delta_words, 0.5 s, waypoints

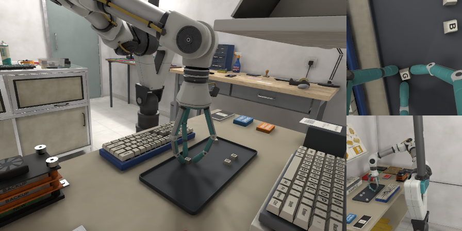R 57 280 483, 0 100 0, 22 0 -98, 24, tips 0 -19 199, 16 9 199, -16 9 199. Base. Camera 300, 2 33 95, 100 -7 0

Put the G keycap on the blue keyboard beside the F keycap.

R right 0 tipaway 0 close 14t500507500i494497500m506497500 B500500500
